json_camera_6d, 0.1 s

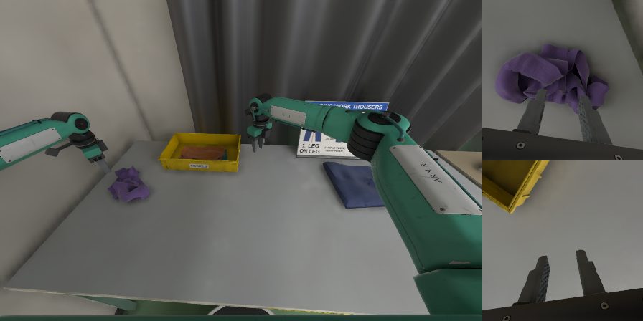R 79 -60 762, 0 74 67, 72 -46 51, 34. L -571 28 685, 0 74 68, -70 -48 52, 40. Base. Head 0 42. Camera 630, 0 -74 -67
{"right": {"position": [0.079, -0.060, 0.762], "rotation": [-0.692, -0.483, 0.537, 0.722, -0.465, 0.513], "gripper": 0.034}, "left": {"position": [-0.571, 0.028, 0.685], "rotation": [-0.710, 0.473, -0.522, -0.704, -0.482, 0.521], "gripper": 0.040}, "base": [0.000, 0.000, 0.000], "head": [-0.001, 0.733]}

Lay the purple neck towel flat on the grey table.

{"right": {"position": [0.079, -0.060, 0.762], "rotation": [-0.692, -0.482, 0.538, 0.722, -0.464, 0.513], "gripper": 0.034}, "left": {"position": [-0.573, 0.029, 0.684], "rotation": [-0.685, 0.489, -0.540, -0.729, -0.464, 0.504], "gripper": 0.040}, "base": [0.000, 0.000, 0.000], "head": [-0.002, 0.733]}
